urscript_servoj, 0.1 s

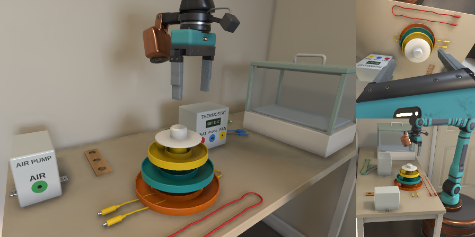R joints -28 -11 99 0 91 5, 489 224 265, 0 0 -100, -38 92 0, 110. Camera 107 513 349, 79 -53 -31, -55 -84 3
servoj([-0.4825, -0.1871, 1.7364, -0.0015, 1.5899, 0.0877])
rq_move(0)

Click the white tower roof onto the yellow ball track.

servoj([-0.4825, -0.1930, 1.7251, -0.0014, 1.6099, 0.0878])
